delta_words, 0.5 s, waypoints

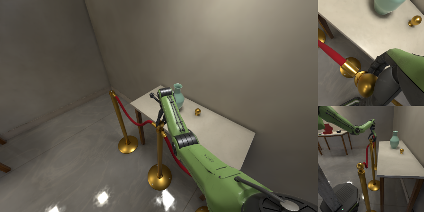R 10 604 502, -33 82 -47, 52 58 63, 58, tips 15 10 125, 24 83 125, 7 83 125, -10 40 65. Base. Camera 1547, 0 67 74, 100 0 0

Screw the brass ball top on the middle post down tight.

R left 3 near 1 tipnear 2 ccw 65 tipleft 2 open 1t500500500i500500500m500500500r500500500 B500500500
